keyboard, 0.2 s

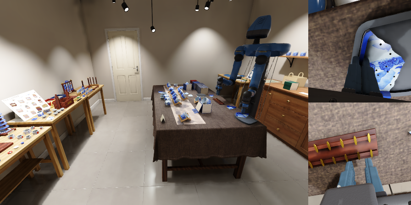R 919 632 1872, 0 100 0, -2 0 100, 22. L 977 687 1356, 1 100 3, -38 4 -92, 5. Base. Camera 1504, -1 37 93, 100 3 0

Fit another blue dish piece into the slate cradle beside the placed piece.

L> f4 w2 k2 j1 x5
